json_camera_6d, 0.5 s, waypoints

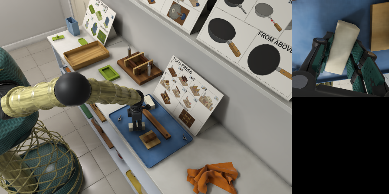R -52 162 1408, 0 68 73, 12 73 -67, 35. Base. Camera 1187, -1 -68 -73
{"arm": {"position": [-0.052, 0.162, 1.408], "rotation": [0.993, -0.085, 0.080, 0.117, 0.729, -0.675], "gripper": 0.035}, "base": [0.000, 0.000, 0.000]}

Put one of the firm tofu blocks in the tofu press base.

{"arm": {"position": [-0.051, 0.137, 1.400], "rotation": [0.996, -0.066, 0.063, 0.091, 0.731, -0.676], "gripper": 0.032}, "base": [0.000, 0.000, 0.000]}
